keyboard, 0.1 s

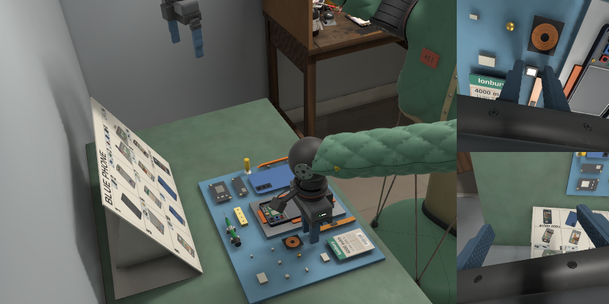R -154 486 1114, 0 100 0, 55 0 -84, 110. L 103 793 740, 0 100 0, -31 0 95, 26. Camera 829, -6 60 80, 99 10 0

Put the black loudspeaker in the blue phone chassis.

-
